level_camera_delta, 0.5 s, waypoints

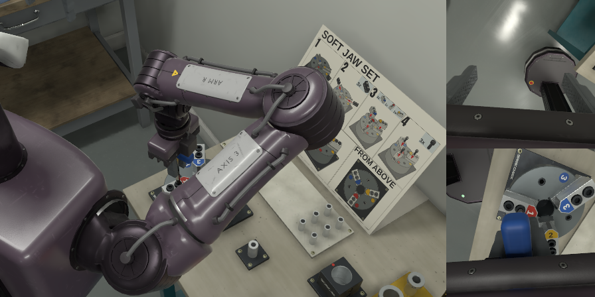R -88 924 701, 0 100 0, 54 0 84, 19. L -379 759 1022, 0 100 0, 86 0 -51, 110. Base. Camera 1973, 1 78 63, 100 -1 0

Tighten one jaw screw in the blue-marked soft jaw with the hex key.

R507495514500376500481 L500500500 B500500500
